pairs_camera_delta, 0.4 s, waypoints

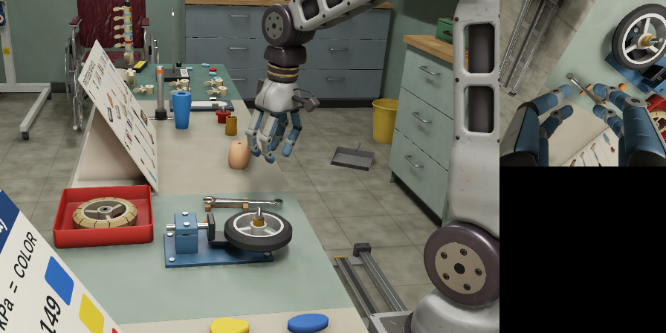R 45 -33 1107, -11 89 44, -67 26 -70, 31, tips 18 -23 146, 18 24 147, -18 24 146, -18 -24 147. Camera 551, 4 -92 -39

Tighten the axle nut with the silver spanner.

position x=+3 y=+26 z=+44 rotation rx=+0.8 ry=-35.9 rz=-20.2 grip=+1 thumb thumb_x=+0 thumb_y=+0 thumb_z=+0 index index_x=+0 index_y=+0 index_z=+0 middle middle_x=+0 middle_y=+0 middle_z=+0 ring ring_x=+0 ring_y=+0 ring_z=+0
